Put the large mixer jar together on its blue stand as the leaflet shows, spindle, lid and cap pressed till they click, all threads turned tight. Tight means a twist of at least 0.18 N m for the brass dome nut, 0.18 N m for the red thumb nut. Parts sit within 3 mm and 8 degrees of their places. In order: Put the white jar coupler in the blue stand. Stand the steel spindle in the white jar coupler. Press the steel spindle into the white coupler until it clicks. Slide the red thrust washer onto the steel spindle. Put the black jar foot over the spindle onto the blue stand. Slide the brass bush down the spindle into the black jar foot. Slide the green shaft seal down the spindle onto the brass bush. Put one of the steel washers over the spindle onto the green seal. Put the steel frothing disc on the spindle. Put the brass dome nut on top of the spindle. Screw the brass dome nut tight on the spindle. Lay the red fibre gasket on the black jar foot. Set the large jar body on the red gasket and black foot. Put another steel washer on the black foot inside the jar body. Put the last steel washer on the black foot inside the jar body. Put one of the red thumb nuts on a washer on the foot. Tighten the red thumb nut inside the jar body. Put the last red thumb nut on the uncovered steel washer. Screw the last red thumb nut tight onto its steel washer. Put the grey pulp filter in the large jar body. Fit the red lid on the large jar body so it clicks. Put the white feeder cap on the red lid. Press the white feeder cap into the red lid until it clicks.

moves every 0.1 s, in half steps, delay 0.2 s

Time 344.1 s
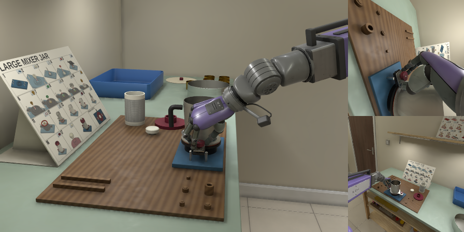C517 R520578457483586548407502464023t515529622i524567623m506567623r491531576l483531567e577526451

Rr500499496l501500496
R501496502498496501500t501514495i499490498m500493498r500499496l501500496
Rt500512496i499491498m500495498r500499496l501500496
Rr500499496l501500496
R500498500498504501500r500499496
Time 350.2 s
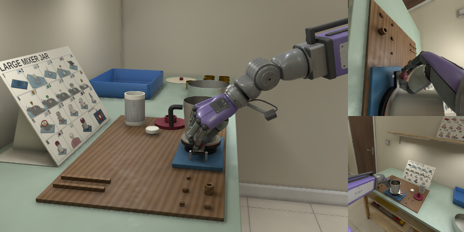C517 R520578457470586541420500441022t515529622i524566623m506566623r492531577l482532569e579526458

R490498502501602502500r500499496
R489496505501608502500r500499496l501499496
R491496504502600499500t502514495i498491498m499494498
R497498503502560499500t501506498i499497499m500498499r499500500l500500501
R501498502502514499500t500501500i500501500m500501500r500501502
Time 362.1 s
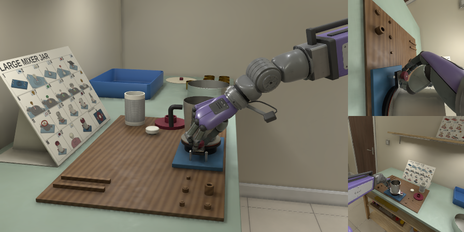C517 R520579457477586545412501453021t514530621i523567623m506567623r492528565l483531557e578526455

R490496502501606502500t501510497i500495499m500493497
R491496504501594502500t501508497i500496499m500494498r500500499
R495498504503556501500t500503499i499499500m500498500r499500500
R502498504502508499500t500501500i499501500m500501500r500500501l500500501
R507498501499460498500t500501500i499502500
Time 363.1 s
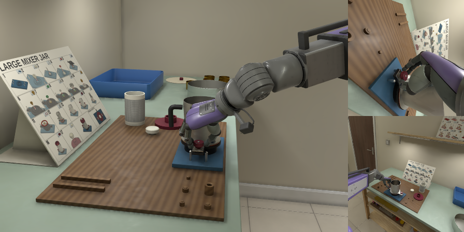C517 R519578457500585552400501497025t515529621i523569623m507569623r492529565l483531557e570527442

R504496505496438502500t500497500m500501500r500500503l500500502
R502496505497462503500t500498501l500500508
R500496504t500498501r499502509l500500506
Rl500501508
Rr499501506l500501505
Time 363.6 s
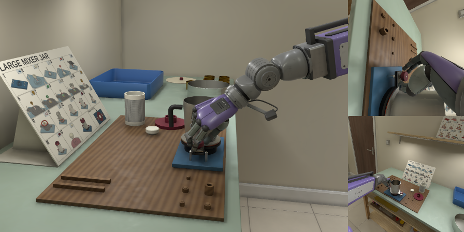C517 R520578457469586541422501438034t515524621i523573623m506573623r492529567l483531559e579526460

Rr500501503l500501504
Rr500501503
Rt500502500m500498500l500501504
Rt500505500i500497500m500495500
R501498502500502500500i500494500m500495500
Rt500505500i500491500m500495500
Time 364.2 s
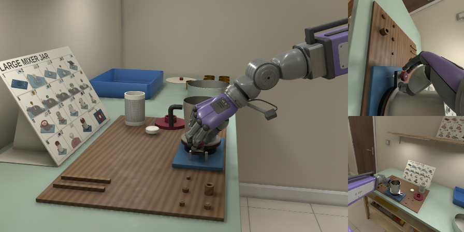C517 R520578457468586540422500437033t515524622i523572623m506572623r492532578l482532569e579526460

Rt500504500i500497500m500495500
R501498502t500504500i500502500m500495500
Rt501503499i500498500m500498499
Rt501510496i499494499m500495497r500499496l501499498
R501498502500504500500t502515494i499491498m499492496l501499496
R500500500500526500500t501512496i499494498m499493497r500499496l502499496
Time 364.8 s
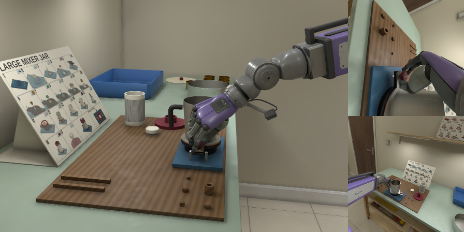C517 R519578457468586540422500438024t515528622i524568623m506567624r492532578l482532570e579526460

R497500499500552500500i499493499r500499496l502499496
R495498498500568500500t501513496m500492498r500499496l502500496
R493498499502586499500t502514496i499491499r500499496l501499496
R489498500503602501500t502516495i499491498m500490497r500499496l501499496
R488498503503606501500i499490498r500499496l500499497
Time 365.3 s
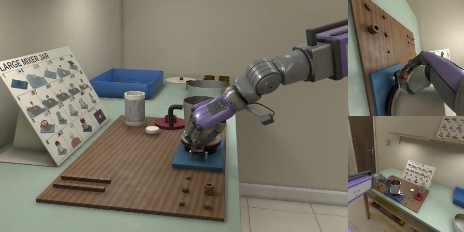C517 R519578457484586548406501466021t514530621i523567623m506566622r492530573l484531564e576526451

R491498504503596501500t502513496i499493499m500493498l500500498
R495498504502556499500t501505499i500498500m500498500r500500501l500501501
R501498502502510499500t500501500i500501500m500501500r500501502
R507498501500460500500t500500499i500502500m500502500l500500502
R510500502500422500500i500502500
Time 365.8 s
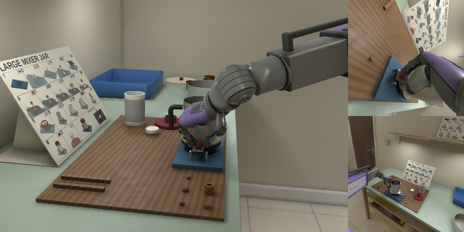C517 R518578457523586546411500545022t515528622i524565623m506565623r492529569l483530560e556527433

R512498501500402500500t500500499i500502500m500502500
R512498503499396498500t500500501i500495500m500498500r499501507l499502509
R512498503498408501500t500502500i500494499
R509498505496424502500t501509498i499491498m500494498r500501503l499502505
R505496507498438501500t502515495i498489498m500493497r500499496l501500498
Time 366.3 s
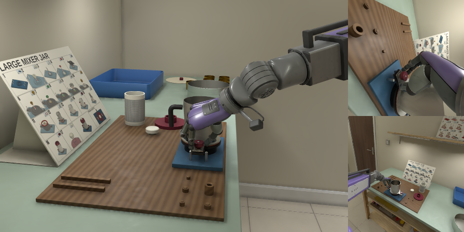C517 R519578457495586552401501489026t515527621i524568624m506568623r492530571l483530562e574527447

R502496505499464503500t502517494i498488497m500491496r500499496
Rr500499496l502499496
Rt500513496i499489498m500493498r500499496l501500496
Rt500511497i499491498m499495498r500499496l501499496
Rr500499496l501499496
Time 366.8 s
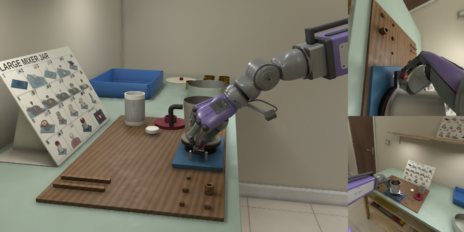C517 R519578457469586541421501439020t516529621i524565623m506565622r492530575l483531566e579526459

R501498502500506500500i498492498r500499496l501500496
R500498500500528500500r500499496
R497498499500552500500r500499496
R494498501500570500500r500500496l500500498
R492498501500588500500
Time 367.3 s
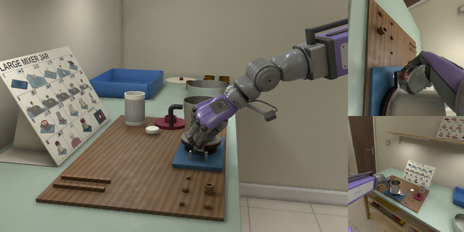C517 R519578457471586542418501443020t515529621i524564623m506565622r492529569l484530559e579526457

R490496502501600502500r500500497
R491496504501602502500r500500497
R493498503503584501500t501508498i499495499m500497499r500500498
R497498503502544499500t500502500i500499500m500499500r500500501
R503498501500500500500t501500500i500501500m500501500
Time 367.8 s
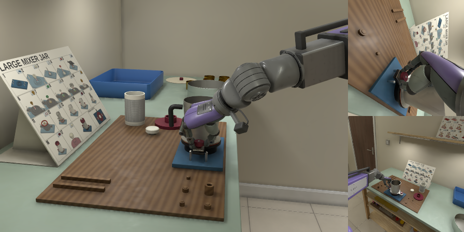C517 R519578457508586550401501515021t514528622i524564623m506565622r492528565l484531556e563527437

R509498500500454500500t501500500i500501500
R512498501500418500500t500500499i500501500m500501499
R512498501500400500500t499499499i500501500m500501500
R512500503498400501500t501505499i499495499m501500500r499503511l499502514
R511500504498414501500t502511498i498492499m501497500r499503509l499501512
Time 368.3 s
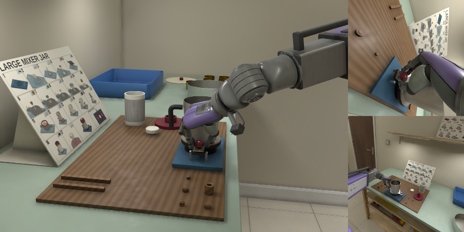C517 R519578457511586550402501520024t515527622i525565623m506566622r492528566l484531556e567527439

R509498505498428501500t502517496i498489498m500493498r500502503l500501506
R505496507498444501500t502518494i498487497m499491497r500499496l501500497
R502496505497470503500r500499496
Rm500492497r500499496l501499496
Rt501514496i498489498m500494498r500499496l501500496
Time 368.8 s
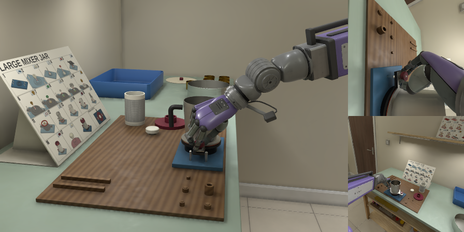C517 R520579457471586543419502442021t515529622i524565623m506566622r492530574l483531565e579526458

R501496502500500500500t501512496i498491498m500495498r500499496l501500496
Rr500499496
R500498500500512500500r500499496l500500498
R497500499500538500500r500500496
R496500500500558500500
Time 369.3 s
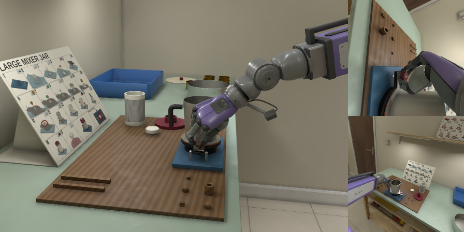C517 R520578457469586541421501439021t515529622i524564623m506565622r492529568l484531559e579526460

R494498501500574500500
R492496501500592500500i499492498r500500497
R490496502501602502500
R491498504501600502500
R495498502503572501500t501507498i499496499m500498499r500500499
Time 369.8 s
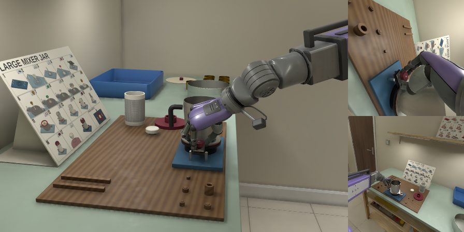C517 R519579457497586551400501492021t514529622i524564623m506565622r492528565l483531557e571527444

R499496503502532499500t501500500i499500500m500501500r500500501
R504498500500484500500t501500500i500501500
R509498500500440500500t501500500i500501500m500501500
R512498501500412500500t500499500i500501500m500501500
R513500501499398498500i500501500m500501500
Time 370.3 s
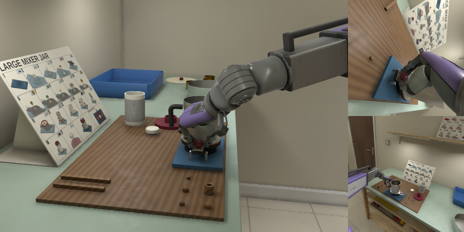C517 R518578457521586547409500541023t513527622i524564623m506566622r492528565l483531557e559528434

R512500503497402499500t499495500i499504500m500505500
R511498504498418501500t500495500i499509499m500506500r500500503l500499505
R507496506497430503500t501497500i499509499r499502506l499500509
R502496505497452503500i500505499m500502501r499502507l499500506
Ri501500500r499502506l500501504
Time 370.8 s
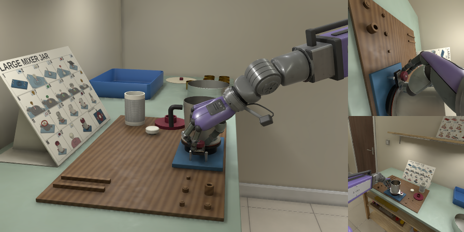C517 R520579457480586547410502457032t513523622i524570623m506571622r492528567l483531558e577526453

Ri500498500l500502505
R501498502500498500500r500501503
Rr500501503l500501505
hold
Ri500502501m501499500
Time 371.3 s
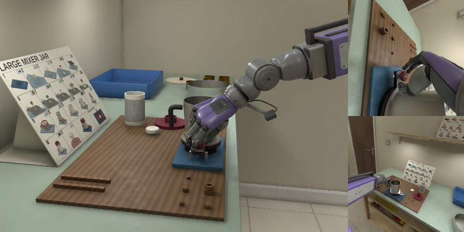C517 R519578457469586541421501439036t514522622i524574623m506573623r491531575l482531566e579526460

R503498501498502501500t501504500i500498501m501495500
Rt501505500i500494500m500494500
R503498501i500492500m500494500
Rt500504500i500492500m500494500
Rt500503500i500494500
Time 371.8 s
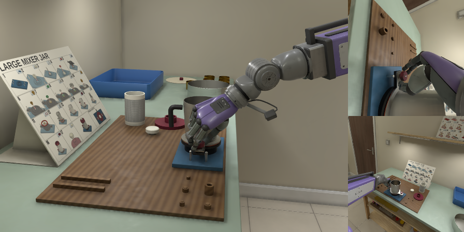C517 R520578457469586541421500439028t515526622i523570623m506568623r491531578l482532570e579526460

Rt500504500i500499499m500499499
Rt500504499i500495499m500496498
R503498501500502500500t501510496i499492498m499493497r500499496l501500498
R500500500500520500500t502516494i499488497m499489496l501499496
R499500498500546500500t502517494r500499496
R497498499502562499500i498489498r500499496l501499496
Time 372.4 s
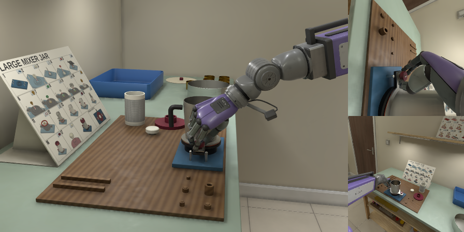C517 R520578457469586541420500440022t515529622i524566623m506565623r491531578l482532569e579526459

R494498501502580499500r500499496l501500496
R492498501500598500500r500499496
R490498502501602502500r500499496l501500496
R491498504503598501500t502514496i499490498m500492497
R495496502503564501500t501506498i500497499m500497499r500500499l501500500
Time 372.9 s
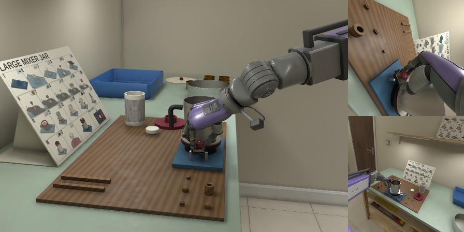C517 R519579457500586551400501498020t515529621i524565623m506564623r492530572l483531563e570527442

R501496502503520501500t500501500i500501500m500501500r500501502l500500502
R507498501502470499500t501500499
R509498500499430498500i499502500m500501500
R512498501500408500500t500500499i500502500m500501500l500500501
R512498501500400500500t500501500i500496499m501499499r500501506l499502509
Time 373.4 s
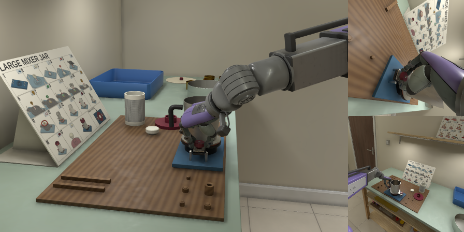C517 R519578457518586548406500534023t515527622i524566623m506565623r492530572l483531562e561528434

R510498502498408501500t500508499i499491499m500495499r500501504l499501507
R509498505496420502500t501514497i499488498m500491497r500500498l500501502
R507496506499436503500t502517495i498487497m500489496r500499496l501499496
R502496505499462503500r500499496
R502496504r500499496l501500496
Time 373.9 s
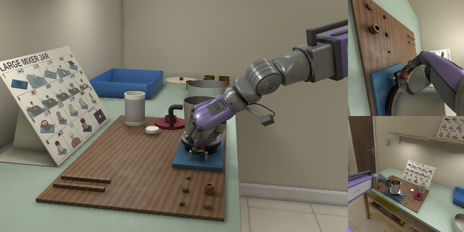C517 R520579457478586546411502454021t515529621i524565623m506566623r492531576l482532568e578526454

Rt501516494i498490497r500499496l501500496
Rt500511497i499492499m499494498r500499496l501500496
Rr500499496l501500496
R501498502500506500500r500499496
R500500500500530500500r500499496l500500498
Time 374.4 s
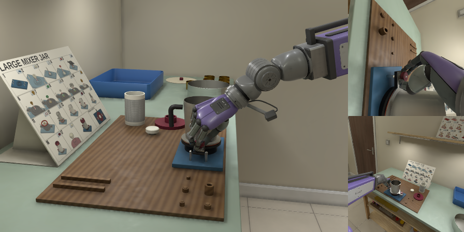C517 R520578457470586542420501440021t516529621i524565623m507565623r492529570l483531561e579526459

R497500499500554500500
R496498500500572500500t502512496m500493497r500500497l500500499
R492498501501590502500t504514495i498492498m500492497
R491496504501600502500t504516495i498491498m500491497
R491496504503598501500t503516494i498490497r500501498
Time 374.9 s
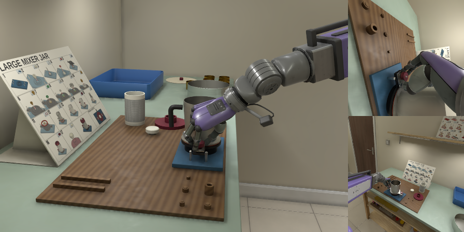C517 R520579457487586549404501472020t514529621i525564623m506566623r492528566l483531557e576527449

R495498502502576499500t501509497i499494499m500495498r500500499
Rt500501500i500499500m500500499r500500501
R503498501500488500500t500499500i500501500m500501500r500500501
R507498501500446500500m500501500
R512498501500418500500t500499500i500501500m500501500
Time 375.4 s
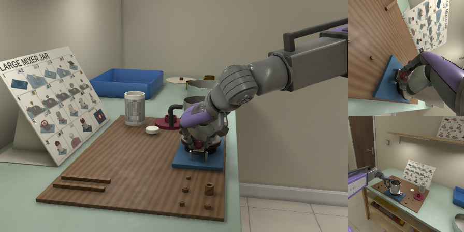C517 R519579457522586547409501541021t515529621i525564623m506566623r492528565l483531556e558528433

R513498501500402500500i500501500m500501500
R512498503498404501500i498497499m500497500r499503512l499502514
R511498504498416501500t500506499i498494499m500497499
R509498505498428501500t501513497i498490498m500494498r499502506l500501508
R504496505497452503500t502518494i498486497m500491496r500499496l501500497
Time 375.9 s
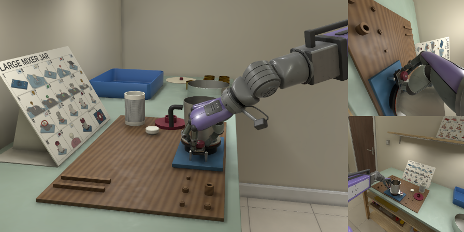C517 R520579457487586550404502472025t515527622i525567623m506567623r492529568l483531559e575527449

Rr500499496l501499496
Rm499491497r500499496l501499496
R503498501500498500500r500499496l501500496
Rr500499496l501500496
Rm500492497r500499496l501500496
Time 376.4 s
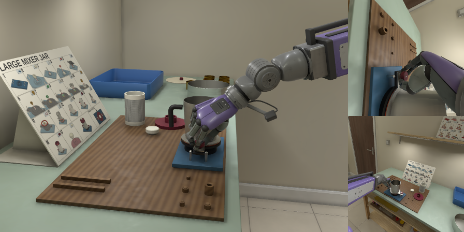C517 R520579457470586541420500441021t515530621i524565623m507565622r492530573l483531564e579527459

R500498500500520500500r500499496l500500497
R497498499500548500500
R496498500500566500500r500500496l500500498
R493496499500584500500
R492496501501598502500
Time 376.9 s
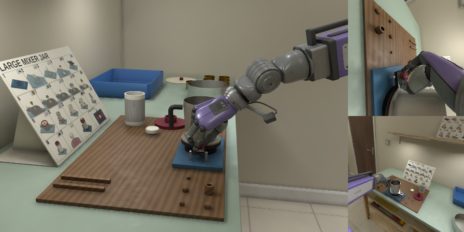C517 R520579457474586544414501449021t514529621i524565623m506565623r492528568l483531558e578527454

R490496502503600503500t503517494r500500497
R493496503503588501500t502513496i499491498m500494498r500500498
R496496502502552499500t501504499i500497500m500498500r500500499
R501496502502510499500t500499500i500501500m500501500r500500501
R504496500500464500500
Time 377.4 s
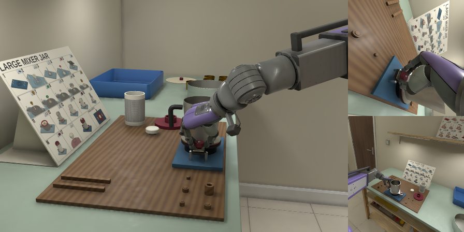C517 R519579457518586548406500534021t514529621i524565623m506565622r492528564l483531556e561528435

R509498500500428500500i499501500m500501500
R512498501500408500500t500499500m500501500
R512498503498402501500t500497500i500503500m500503500
R511498504498412501500t500494500i500508499m500506500r500500503l500499504
R509498505498424501500t500495500r500500505l500499506
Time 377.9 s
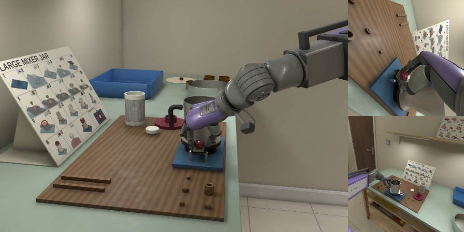C517 R519579457499586552400501496025t515527622i524567623m506567623r492528566l483531557e571527442

R504498505499442503500t500498500i500506498m500503500r499502508l499501507
R501496506497470503500i500501499r499502506l500501505
Ri500498500r500501503l499502506
R501498502i500498501r500501504l500501506
R502498499500500500500l500501502
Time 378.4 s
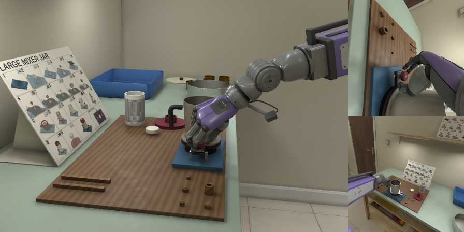C517 R520578457470586542420501440036t515522622i524575622m506573623r492530573l482531564e579526459

Rl500501502
Rr500501501l500501503
Rt500502500i500498500m500497500l500500503
Rt500506500i500495500m500495500
R501498502500502500500t500504500i500495500m500495500
Rt500504500i500495500m500495500
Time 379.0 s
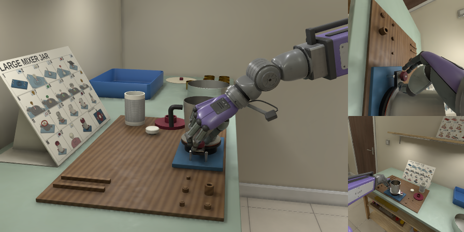C517 R520578457470586542420501440035t515523622i524573623m506573623r492531578l482533569e579526459

Rt500503500i500495500m500495500
Rt500503500i500495500m500498500
Rt500501500i500498500
Rt501508498i499495499m500495498r500499497l501500499
R501500502500510500500t502515495i498492498m500491497r500499496l501499496
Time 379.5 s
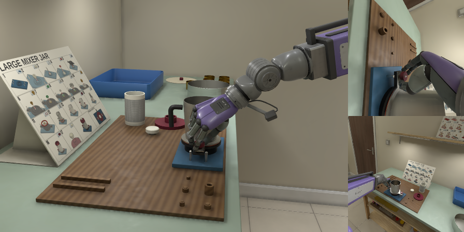C517 R520578457470586542419501441024t515528622i524567623m506566623r492531578l482532570e579526459

R498500501500536500500t502517494i498490497m500490496r500499496l502499496
R496500500500560500500t502518494i499489498m499489496r500499496l502499496
R493498499500574500500r500499496l502500496
R493498499501580502500r500499496l501499496
R492498501501580502500r500499496l501499496
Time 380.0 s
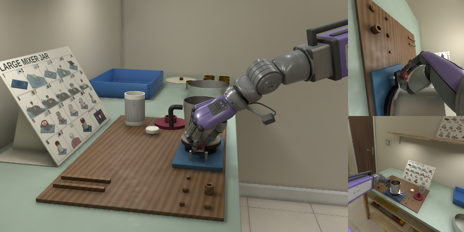C517 R520579457481586548407501462021t515530621i524566623m506566623r492530574l483531566e577527452

R495498502501568502500t502513496i498494498m500493497l501500498
R498498501502538499500t501504499i499499500m500498500r500500501l500501501
R501498502502502499500t501500500i500501500m500501500r500501502
R505498502500464500500t500499500m500501500l500500502
R507498501500438500500i500501500m500501500l500500502
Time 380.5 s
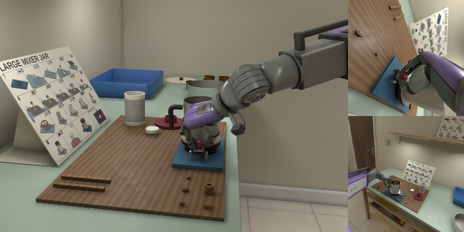C517 R519578457511586550402500522021t514529622i524565623m505565623r492529571l484530561e564527437

R510500502500426500500t500499500m500501500l500500501
R510500502497420499500t500497500i500503500m500504500
R509498505497422499500t500494500i500508499m500506500r500500502l500500503
R507498506498432501500t500495500i499509499r499501503l499501504
R502496505499460503500t500498500m501503500r499501503l499501504
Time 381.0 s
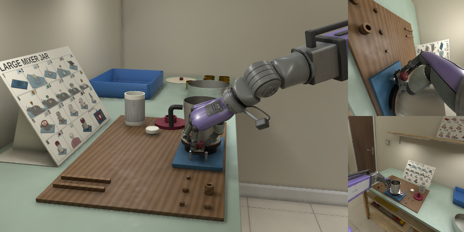C517 R520579457485586549405502469026t515526622i524567624m505568623r492530573l483531563e576527449

R500496504499486503500i499500500r499501503l499502504
R501498502i500498500l500501502
R502498499498500501500i500497500r500500501l500501502
Rl500500502
R501498502
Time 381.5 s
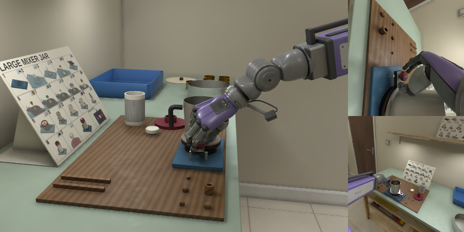C517 R520578457470586542420501441036t514522622i523574623m506573623r491531578l482532568e579526459

Rt501502500m500497500l500500502
Rt501505500i500497500m500494500
R501500502500502500500m500494500
Rt500504500i500497500m500494499
R501498502t500504500i500497500m500494499
Rt500504500i500497500m500494500
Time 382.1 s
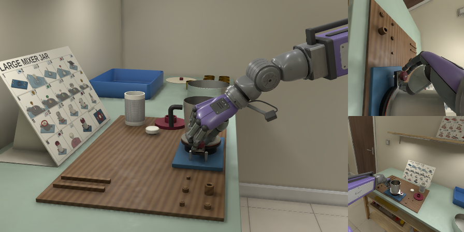C517 R520578457470586542419500441028t515526622i523571623m506568623r491531578l482532570e579526459

Rt500499500i500497500m500499500
Ri500496500m500500499
R501500502500504500500i500498500
R500500500500522500500t501511497i500497499m499492498r500500498l501500499
R499500498500542500500t501519494i499493498m499488496r500499496l501499496
R497498497500554500500t501517495m499489497l502499496
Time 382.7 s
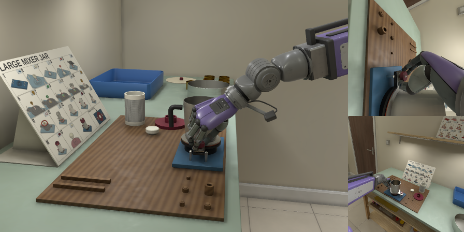C517 R520579457472586543417501444024t515527622i524567623m507566623r491531578l482532570e579526458

R495496498500562500500t502518494i499492499m500488496r500499496l502499496
R494496501501564502500t503520493i499491498m500487495r500499496l502500496
R494496501501562502500t503523491i499490497m500486494r500499496l501499496
R496496500500560500500t503525490i498489497m499485494r500499496l501499496
R497498499502552499500r500499496l501499496
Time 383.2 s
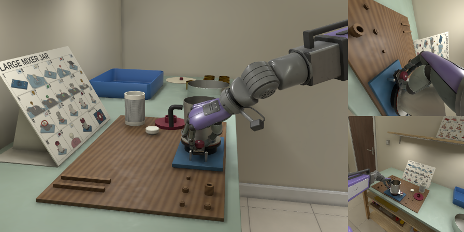C517 R519579457497586551400500494020t515529622i524566623m507564623r491530573l484531564e573527445

R497498499502532499500r500499496
Rr500499496
Rr500499496l500501499
hold
Rt502519493i499492498m500489495
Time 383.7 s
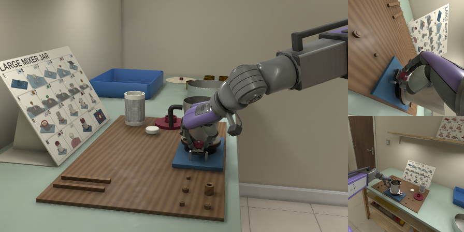C517 R519579457513586550403500525020t515530622i523566623m506564623r492528568l484530559e563528436

R503498501500498500500t501507498i500497499m500496498r500501500l500500501
R503498501500494500500t500499500i500501500m500501500r500500501
hold
R503496501500494500500t500499500r500500501l501499500
R505498502500470500500t500499500i500501500m500501500
R508498503498442501500t500497500i500503500m500503500
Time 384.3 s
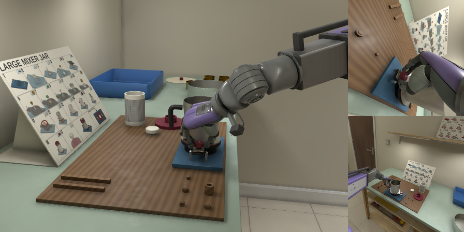C517 R519579457512586550402500522024t515528622i523568623m506566624r492528568l483530558e564528436

R511498504498426501500t500494499i500507500m500508499r500501503l500500503
R511500504500420500500t500495500l499501506
R509500505500424500500m500504499r500501503l499501506
R508498508498432501500i501500500r500501503l499503507
R503496507498456501500r500501503l499502506
